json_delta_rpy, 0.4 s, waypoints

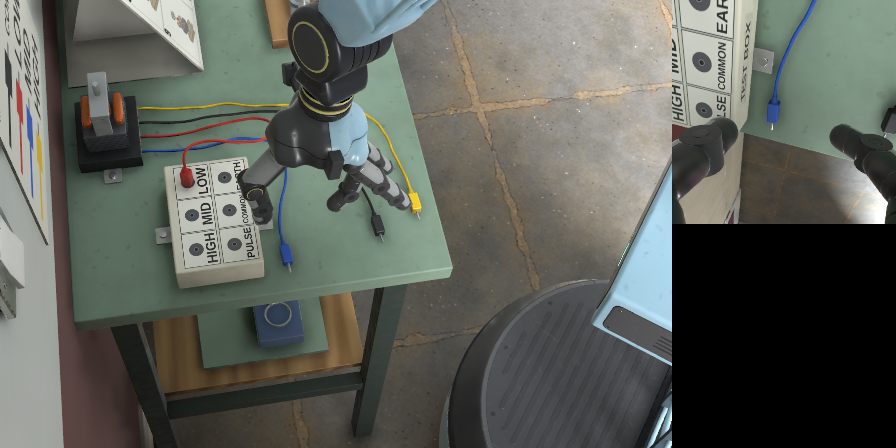R 544 234 87, 3 20 -98, -66 -73 -17, 72, tips 0 -49 176, 30 124 158, 0 47 178, -30 125 157. Camera 234 774 1142, 21 -44 -87, -86 -50 4

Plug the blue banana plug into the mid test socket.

{"arm": {"position": {"x": -22.5, "y": -1.4, "z": -16.4}, "rotation": {"roll": 6.6, "pitch": 19.6, "yaw": -9.4}, "thumb": {"thumb_x": 0.0, "thumb_y": 0.0, "thumb_z": 0.1}, "index": {"index_x": 0.0, "index_y": 1.6, "index_z": -1.0}, "middle": {"middle_x": 0.0, "middle_y": 0.9, "middle_z": 0.4}, "ring": {"ring_x": 0.0, "ring_y": 0.3, "ring_z": 0.2}}}
